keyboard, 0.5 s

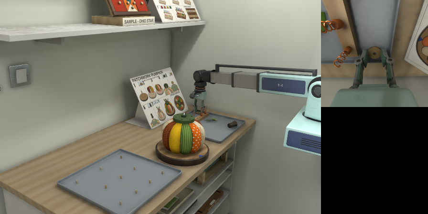R 256 640 1851, 1 100 0, -83 1 56, 34. Base. Camera 661, 1 32 95, 100 -2 0

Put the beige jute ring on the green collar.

> a2 r64 s7 x34
